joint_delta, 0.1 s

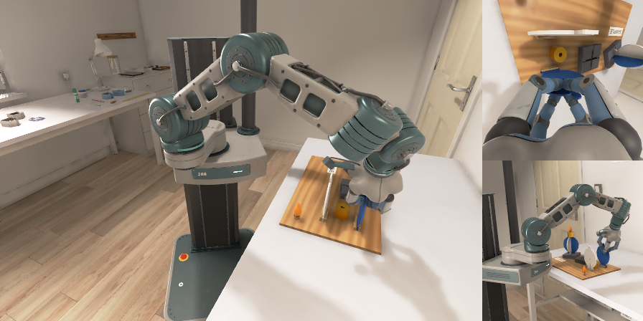R joints 19 -65 51 72 -55 51 -11, 374 396 118, -45 28 -85, -13 92 38, 5, tips 0 -11 157, 12 0 157, 0 13 157, -13 0 157. Torso joints 575. Base. Camera 846 27 503, -88 10 -47, 12 99 -1

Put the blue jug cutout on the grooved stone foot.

R488512476504480511525495t500517490i476500484m500475484r525500484 B500500500
